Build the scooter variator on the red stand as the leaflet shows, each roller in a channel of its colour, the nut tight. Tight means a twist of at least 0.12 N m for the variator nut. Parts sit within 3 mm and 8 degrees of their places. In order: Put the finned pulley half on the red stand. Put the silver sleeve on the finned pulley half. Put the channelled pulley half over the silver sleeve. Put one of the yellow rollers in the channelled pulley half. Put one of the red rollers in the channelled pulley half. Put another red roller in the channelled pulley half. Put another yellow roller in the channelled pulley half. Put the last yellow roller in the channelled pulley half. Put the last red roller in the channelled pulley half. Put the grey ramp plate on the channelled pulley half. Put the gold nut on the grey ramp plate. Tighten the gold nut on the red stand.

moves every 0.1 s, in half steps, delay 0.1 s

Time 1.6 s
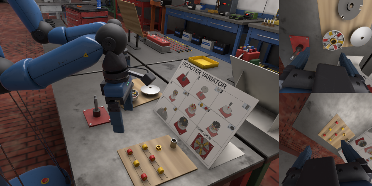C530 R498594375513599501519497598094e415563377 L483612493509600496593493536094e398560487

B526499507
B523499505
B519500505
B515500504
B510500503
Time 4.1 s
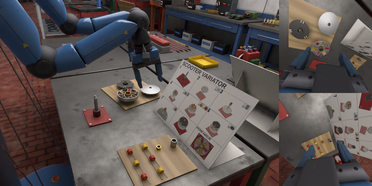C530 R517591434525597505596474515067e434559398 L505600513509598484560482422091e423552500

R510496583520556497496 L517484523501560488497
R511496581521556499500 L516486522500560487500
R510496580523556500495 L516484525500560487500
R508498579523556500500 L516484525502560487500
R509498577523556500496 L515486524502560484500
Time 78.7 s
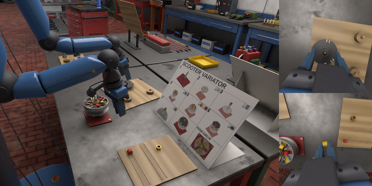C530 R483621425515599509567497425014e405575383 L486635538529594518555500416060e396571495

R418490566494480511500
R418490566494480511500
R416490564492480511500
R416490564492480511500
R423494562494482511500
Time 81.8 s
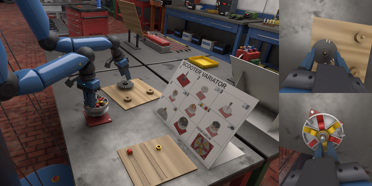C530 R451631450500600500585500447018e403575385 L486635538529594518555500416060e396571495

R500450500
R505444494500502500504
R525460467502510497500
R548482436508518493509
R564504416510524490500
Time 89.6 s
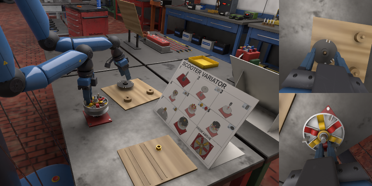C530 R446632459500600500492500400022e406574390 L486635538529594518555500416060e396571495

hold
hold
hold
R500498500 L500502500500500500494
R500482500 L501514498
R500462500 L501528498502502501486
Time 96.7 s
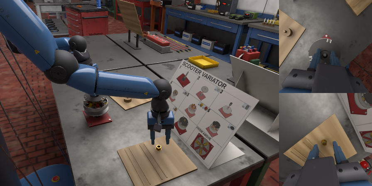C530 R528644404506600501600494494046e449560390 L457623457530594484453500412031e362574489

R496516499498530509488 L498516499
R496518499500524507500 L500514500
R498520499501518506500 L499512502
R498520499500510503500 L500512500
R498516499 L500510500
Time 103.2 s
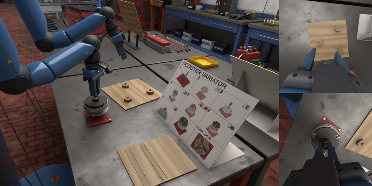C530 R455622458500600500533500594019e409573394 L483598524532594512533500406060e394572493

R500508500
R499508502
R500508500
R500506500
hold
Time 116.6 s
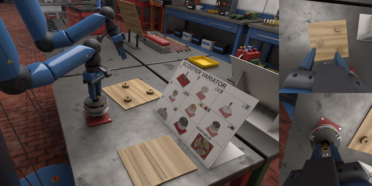C530 R455626458500600500524500597031e409574393 L483598524532594512533500406060e394572493

R500500500500440500500
R500500500500476500500
R500498500500496500500
R500498500500512500500
R500500500500548500500
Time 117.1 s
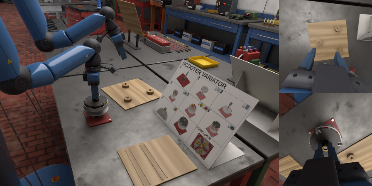C530 R455626458500600500487500599019e409574393 L483598524532594512533500406060e394572493

R500500500500584500493
R500500500500602500500
R500500500500604500504
R500500500500604500500
R500500500500604500500
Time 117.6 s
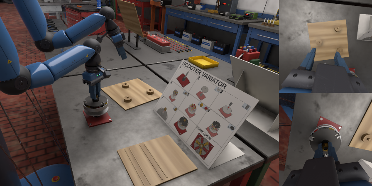C530 R455626458500600500565500576018e409573393 L483598524532594512533500406060e394572493

R500500500500604500500
R500500500500604500500
R502500501500604500500
R502500501500604500500
R502500501500604500500
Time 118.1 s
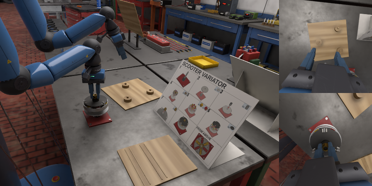C530 R455626458500600500599500486019e409574393 L483598524532594512533500406060e394572493

R502500501500604500500
R502500501500604500500
R502500501500604500500
R502500501498604499500
R502500501498604499500
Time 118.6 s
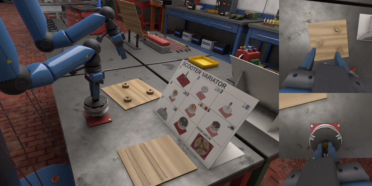C530 R455626458500600500541500409019e409574393 L483598524532594512533500406060e394572493

R503500500500604500500
R503500500500604500500
R503500500498604499500
R503500500498604499500
R503500500500604500500
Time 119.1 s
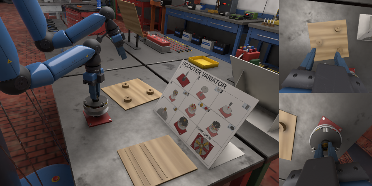C530 R455626458500600500445500416019e409573394 L483598524532594512533500406060e394572493

R503500500498604499500
R501500498498604499500
R501500498500604500500
R501500498500604500500
R501500498498598499500
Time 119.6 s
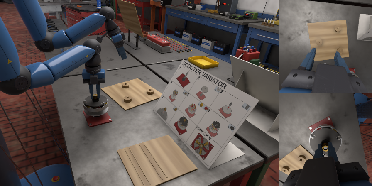C530 R455626458500600500400500501019e409574393 L483598524532594512533500406060e394572493

R501500498498560499500
hold
R501498498500502500500
hold
R501498498498500499512
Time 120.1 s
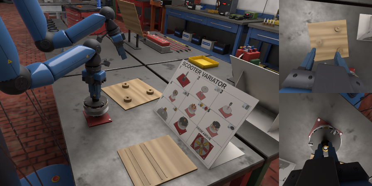C530 R455626458500600500407500537019e409574393 L483598524532594512533500406060e394572493

hold
R501498498500496500500
R501498498500494500500
R501500498500486500500
R498500499500452500500
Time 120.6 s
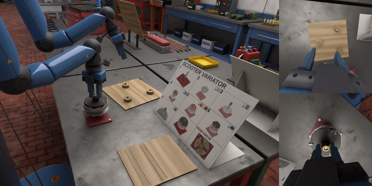C530 R456626458500600500405500532031e409573394 L483598524532594512533500406060e394572493

R497500500500416500500
R499500502500400500500
R500500500500396500500
R500498500500396500500
R500498500500398500500
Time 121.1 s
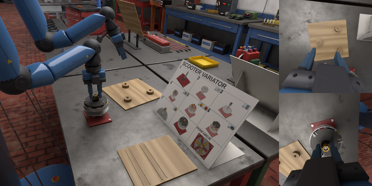C530 R455626458500600500417500444031e409573393 L483598524532594512533500406060e394572493

R500500500500398500500
R500500500500396500500
R500500500500396500500
R500500500500396500500
R498500499500398500500
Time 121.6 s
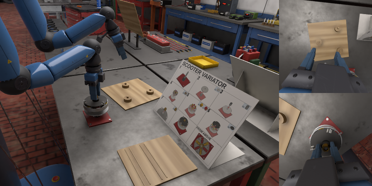C530 R455626458500600500502500400031e409574393 L483598524532594512533500406060e394572493

R498498499500398500500
R500498500499396502500
R500500500499398502500
R500500500500398500500
R500500500500396500500
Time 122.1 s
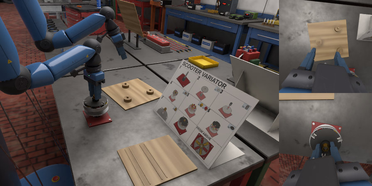C530 R455626458500600500584500447031e409574393 L483598524532594512533500406060e394572493

R500500500500396500500
R500500500500398500500
R500498500500398500500
R500498500500398500500
R500500500500398500500
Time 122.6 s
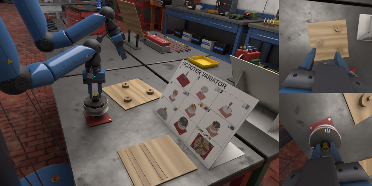C530 R455626458500600500591500542031e409573394 L483598524532594512533500406060e394572493

R500500500500396500500
R500500500500396500500
R500500500500396500500
R498500499500396500500
R498498499500404500482
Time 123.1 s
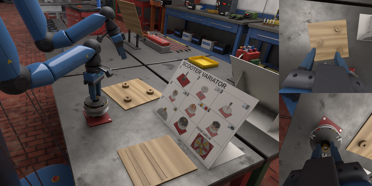C530 R455626458500600500514500599031e409573394 L483598524532594512533500406060e394572493

R500498500500440500500
R500500500500478500500
hold
R500500500500510500500
R500500500500548500500
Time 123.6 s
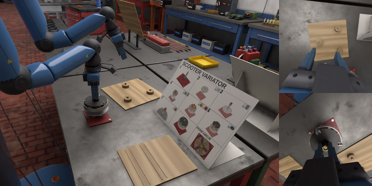C530 R455626458500600500489500599019e409573394 L483598524532594512533500406060e394572493

R500500500500586500493
R500500500500602500500
R500500500500604500504
R500500500500604500500
R500500500500604500500
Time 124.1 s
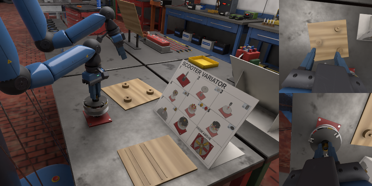C530 R455626458500600500573500568018e409573393 L483598524532594512533500406060e394572493

R500500500500604500500
R500500500500604500500
R500500500500604500500
R502500501500604500500
R502500501500604500500
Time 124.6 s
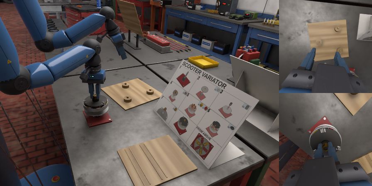C530 R455626458500600500597500475019e409574393 L483598524532594512533500406060e394572493

R502500501500604500500
R502500501498604499500
R502500501498604499500
R502500501500604500500
R502500501501604498500
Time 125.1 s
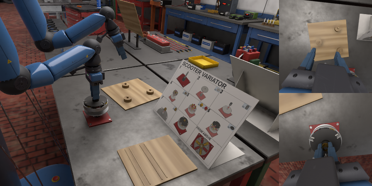C530 R455626458500600500541500409019e409573394 L483598524532594512533500406060e394572493

R503500500500604500500
R503500500500604500500
R503500500498604499500
R503500500498604499500
R503500500498604499500
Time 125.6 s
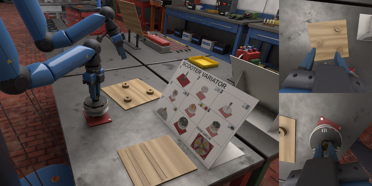C530 R455626458499600500437500423019e409573394 L483598524532594512533500406060e394572493

R501500498498604499500
R501500498498604499500
R501500498498604499500
R501500498498604499500
R501500498498596499500
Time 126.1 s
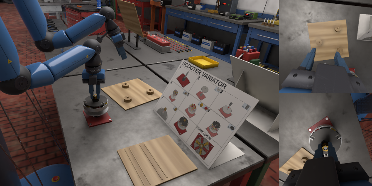C530 R455626458500600500400500502019e409573394 L483598524532594512533500406060e394572493

R501500498500560500500
hold
hold
R501500498498500499500
hold
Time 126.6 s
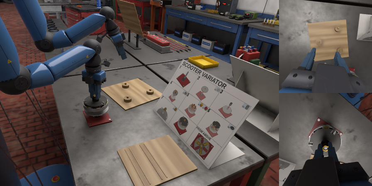C530 R455626458500600500407500537019e409573393 L483598524532594512533500406060e394572493

hold
R501500498500498500512
R501500498500496500500
R501500498500494500500
R501500498500486500500
R501500498500452500500
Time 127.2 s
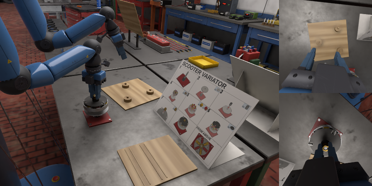C530 R455626458499600500406499534019e409573394 L483598524532594512533500406060e394572493

R501500498500414500500
R501500498500398500500
R501500498500396500500
R500500500500396500500
R499500502500396500500
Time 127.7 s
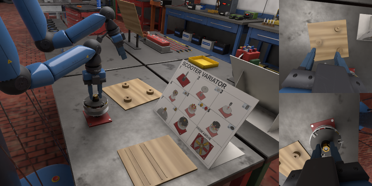C530 R456626458500600500417500445031e409573394 L483598524532594512533500406060e394572493

R499500502500396500500
R498498499500396500500
R498498499500398500500
R500500500500398500500
R500500500500396500500
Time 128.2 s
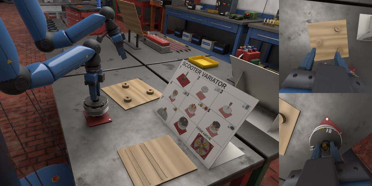C530 R455626458500600500501500400031e409574393 L483598524532594512533500406060e394572493

R500500500500396500500
R500500500500398500500
R500500500499398502500
R500500500499396502500
R500500500500396500500
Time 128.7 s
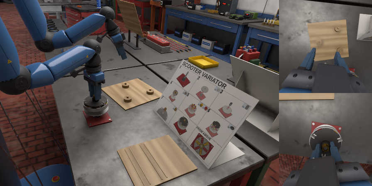C530 R455626458500600500585500447031e409573394 L483598524532594512533500406060e394572493

R500498500500398500500
R500498500500398500500
R500500500500396500500
R498500499500396500500
R498500499500398500500
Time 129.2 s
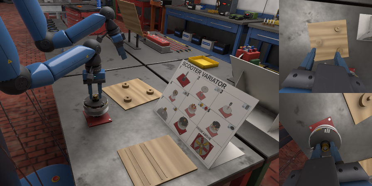C530 R455626458500600500591500542031e409574393 L483598524532594512533500406060e394572493

R500500500500398500500
R500500500500396500500
R500498500500396500500
R500498500500398500500
R500500500500406500482
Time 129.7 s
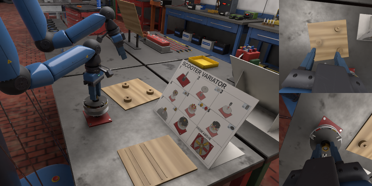C530 R455626458500600500514500599031e409574393 L483598524532594512533500406060e394572493

R500500500500438500500
R500500500500476500500
hold
R500500500500510500488
R500500500500548500500
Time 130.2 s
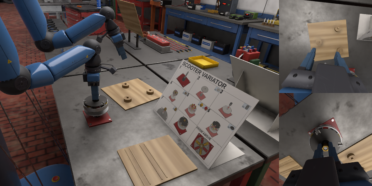C530 R455626458500600500489500599021e409573393 L483598524532594512533500406060e394572493

R500500500500586500500
R500500500500600500500
R500500500500602500500
R500500500500602500500
R500500500500604500500
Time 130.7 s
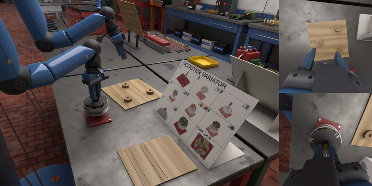C530 R455626458500600500565500576021e409573393 L483598524532594512533500406060e394572493

R500500500500604500500
R500500500500602500500
R502500501500602500500
R502500501500604500500
R502500501500604500500
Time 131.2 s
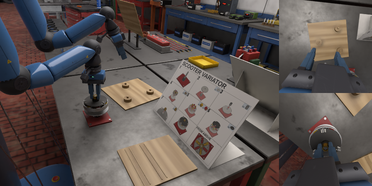C530 R455626458500600500597500477021e409574393 L483598524532594512533500406060e394572493

R502500501500602500500
R502500501498602499500
R502500501498604499500
R502500501501604498500
R502500501501604498500
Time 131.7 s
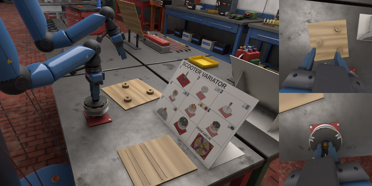C530 R455626458500600500534500406021e409574393 L483598524532594512533500406060e394572493

R503500500500602500500
R503500500500602500500
R503500500498604499500
R503500500498604499500
R503500500500602500500
